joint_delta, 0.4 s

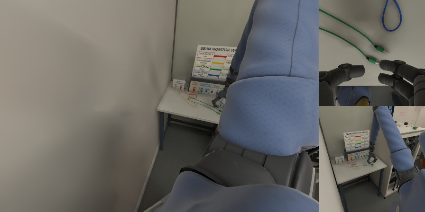R joints -27 139 -59 108 1 24 -98, 323 -883 67, -5 -3 -100, -85 -53 6, 27, tips 0 -25 158, 15 24 160, -15 24 160. Torso joints 688. Base. Head -39 40. Camera 120 -63 663, 60 -47 -65, -62 -78 0

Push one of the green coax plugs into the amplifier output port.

R415553488538586398083500t500500500i500500500m500500500 B500500500
